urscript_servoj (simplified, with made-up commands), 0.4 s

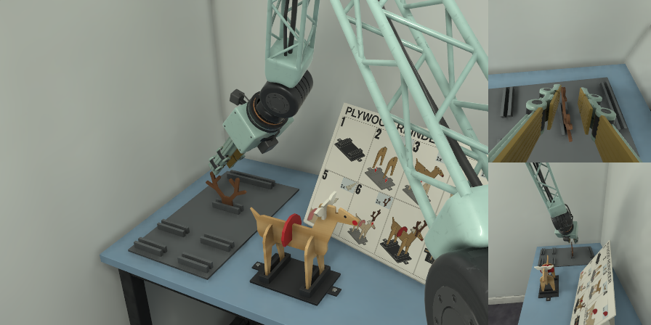R joints 44 55 102 -51 -26 26, 823 -601 136, 67 -18 -72, -25 -97 0, 34. Torso joints 162. Camera -17 448 845, 53 -71 -47, -82 -56 -8
servoj([0.7624, 0.9667, 1.7751, -0.8824, -0.4457, 0.4454])
rq_move(206)
set_torso([0.162])

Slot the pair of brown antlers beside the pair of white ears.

servoj([0.7956, 1.0217, 1.6972, -1.1785, -0.5110, 0.5700])
